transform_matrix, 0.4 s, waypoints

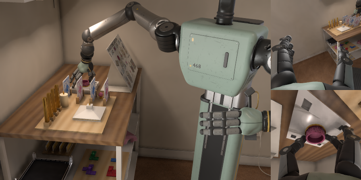R 65 -820 872, -10 -29 -95, 93 -36 2, 49, tips 0 -35 145, 23 78 145, 0 32 146, -23 78 145. L 441 143 1118, 34 -92 -17, -90 -27 -35, 126, tips 0 76 145, 23 -74 147, 0 -74 147, -23 -74 147. Base. Camera 1161 422 1536, -73 -56 -40, -62 79 2
right matrix: 0.350 0.932 -0.096 0.065 0.887 -0.363 -0.286 -0.820 -0.301 0.015 -0.953 0.872; gripper: 0.049; thumb: 0.000 -0.035 0.145; index: 0.023 0.078 0.145; middle: 0.000 0.032 0.146; ring: -0.023 0.078 0.145
left matrix: -0.277 -0.899 0.340 0.441 -0.274 -0.265 -0.924 0.143 0.921 -0.349 -0.173 1.118; gripper: 0.126; thumb: 0.000 0.076 0.145; index: 0.023 -0.074 0.147; middle: 0.000 -0.074 0.147; ring: -0.023 -0.074 0.147
base: 0.000 0.000 0.000

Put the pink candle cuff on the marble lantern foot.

right matrix: 0.350 0.932 -0.096 0.065 0.887 -0.363 -0.286 -0.820 -0.301 0.015 -0.953 0.869; gripper: 0.051; thumb: 0.000 -0.037 0.145; middle: 0.000 0.033 0.146
left matrix: -0.278 -0.899 0.340 0.441 -0.273 -0.266 -0.925 0.143 0.921 -0.349 -0.171 1.118
